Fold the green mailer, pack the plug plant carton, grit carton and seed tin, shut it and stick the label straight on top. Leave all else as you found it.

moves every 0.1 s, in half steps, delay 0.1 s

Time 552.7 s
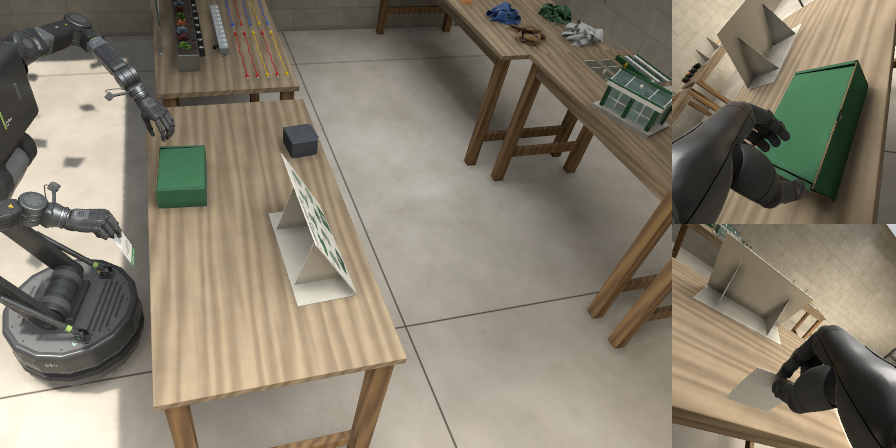C544 R365781521546588509588453508000t515542623i517553625m506545563r490543556l478542551e271724462 L362793660514598490419518556050t515486625i521421626m504421626r488420622l473418609e281733734

B492549491
B493545491
B493541492
B493538493
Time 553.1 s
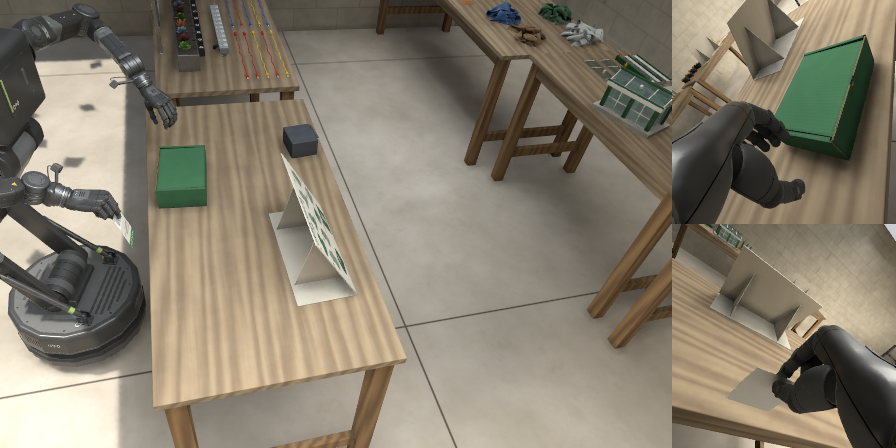C544 R360781539546588507588453505000t515542623i517553625m506545563r490543556l478542551e264724481 L361793677514598489420518558050t515486625i521421626m504421626r488420622l473418609e281733753

B495533494
B495529495
B496524495
B496520496
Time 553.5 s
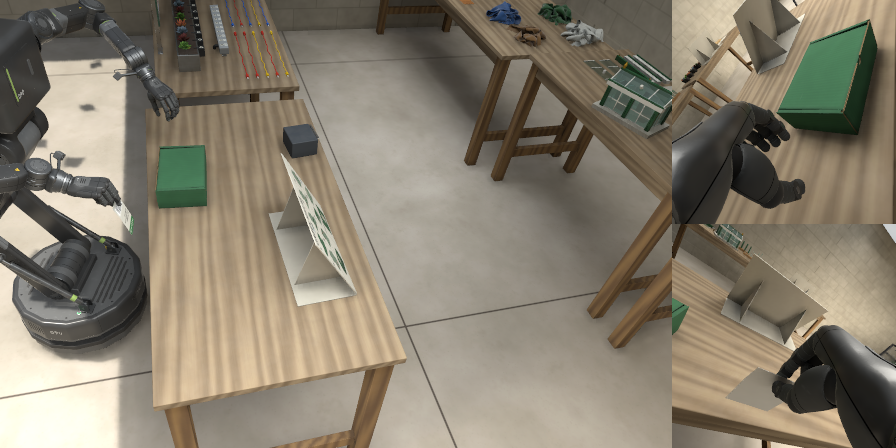C544 R357781551546588507588453504000t515542623i517553625m506545563r490543556l478542551e261724494 L360793689514598489421518559050t515486625i521421626m504421626r488420622l473418609e281733765

B497516497
B498512498
B499507499
hold
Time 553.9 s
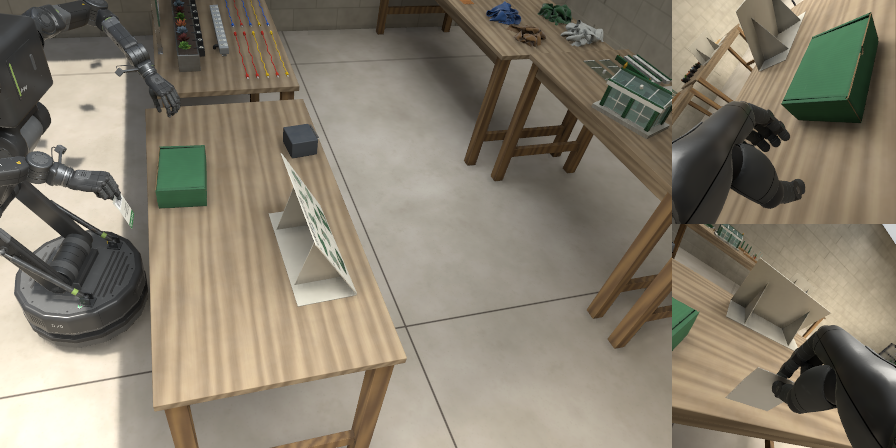C544 R355781556546588506588453503000t515542623i517553625m506545563r490543556l478542551e259724499 L359793695514598489422518560050t515486625i521421626m504421626r488420622l473418609e282733770

hold
hold
hold
hold
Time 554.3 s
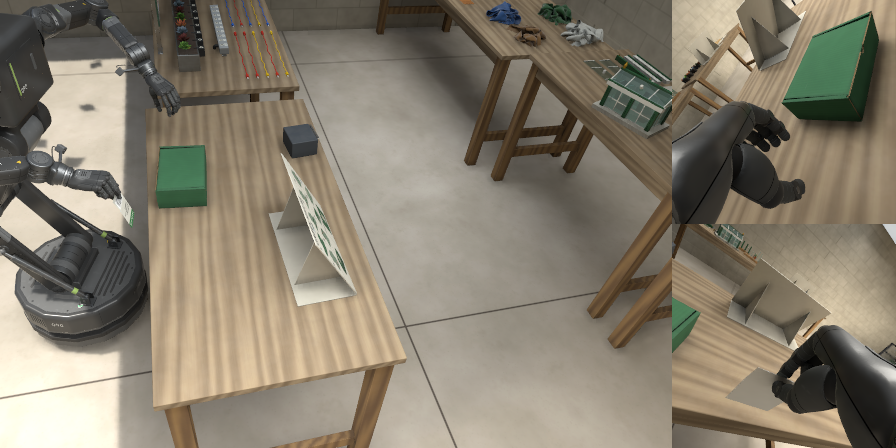C544 R356781556546588506588453503000t515542623i517553625m506545563r490543556l478542551e259724499 L359793694514598489422517560050t515486625i521421626m504421626r488420622l473418609e282733770

hold
R544496499 L530500470507514505500
R586494499 L560500437512528511500
R610494506500498500500 L580498412515536513500
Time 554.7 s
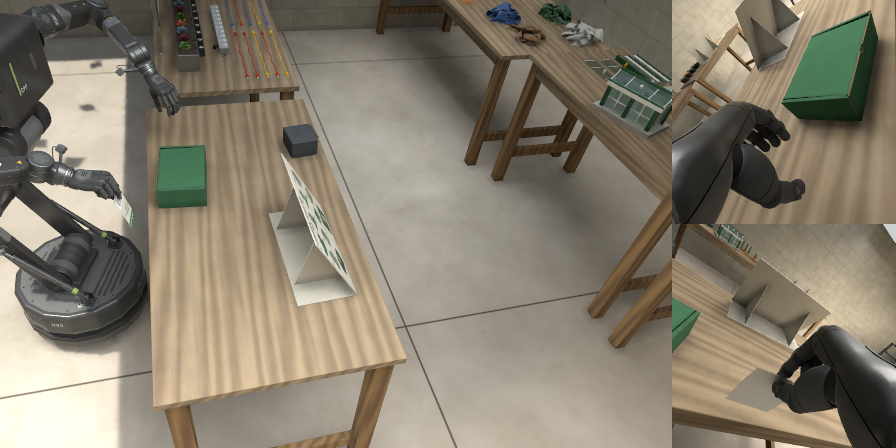C544 R360780556547588506588453503000t515542624i517553625m506545563r490543556l478542551e263730500 L362793691511599491425514565050t515486625i521421626m504421626r488420622l473418609e290740766

R607496518 L579498414515536513500
R590494545500498500500 L573498415515536513500
R567494573e585558539 L567496425514534512500
R542492594498498499500e580556546 L541496451508522506500
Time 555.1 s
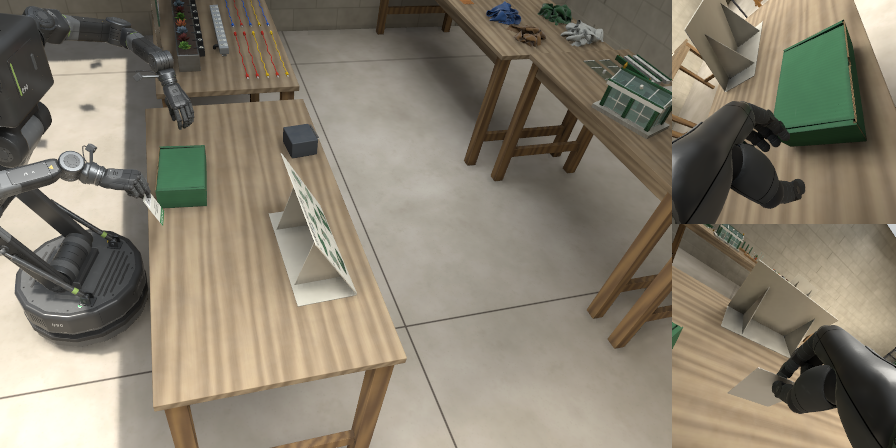C544 R381780562546589507589454504000t515542624i517553625m506545563r490543556l478542551e280743507 L378793674500600500444499583050t515486625i521421626m504421626r488420622l473418609e314748747

R523494604e572552550
R508494608e566548553 L496498502
R503494612
R504494610501498498500 L498498503500500500500
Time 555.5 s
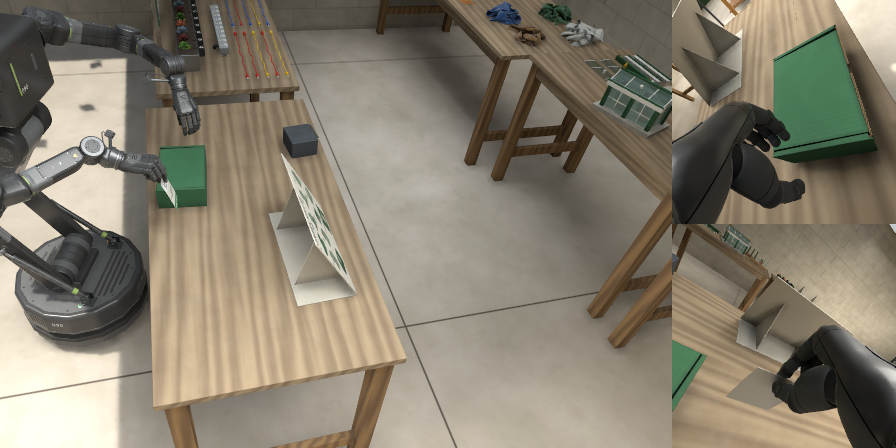C544 R385779583546589507589454505000t515542624i517553625m506545563r490543556l478542551e294753518 L382793670498600503449497586050t515486625i521421626m504421626r488420622l473418609e317748744

R508496608
R508498605500498500500e563536575
R504496607498498499500e562528579 L498498499
R504494607e557524583
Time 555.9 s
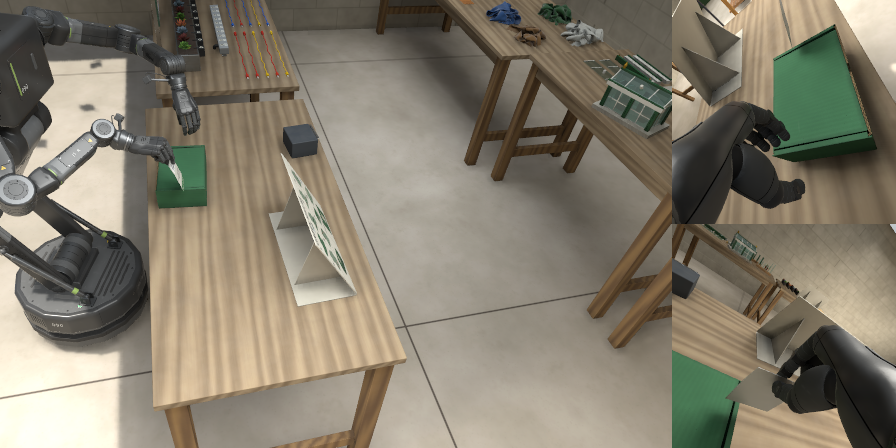C544 R387779605546589508588454506000t515542624i517553625m506545563r490543556l478542551e306761533 L382793670498600503450496586050t515486625i521421626m504421626r488420622l473418609e317748744

R504494607e551522588
R504496607500498500500e547518591
R502496599e540514586
R502496564e525508556
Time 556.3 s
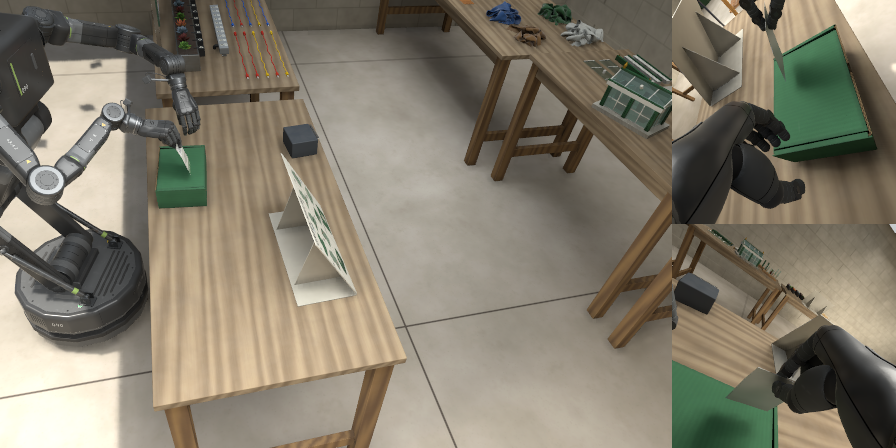C544 R388779627546588508588454508000t515542624i517553625m506545563r490543556l478542551e316765551 L382793670498600503449496586050t515486625i521421626m504421626r488420622l473418609e317748744

hold
hold
hold
hold
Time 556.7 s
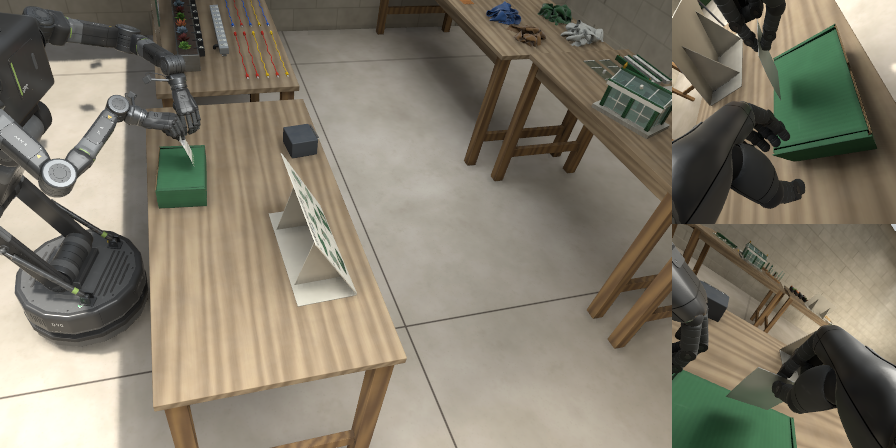C544 R388778633546588508588453508000t515542624i517553625m506545563r490543556l478542551e317765554 L382793670498600503449496586050t515486625i521421626m504421626r488420622l473418609e317748744

hold
hold
L496496499
hold
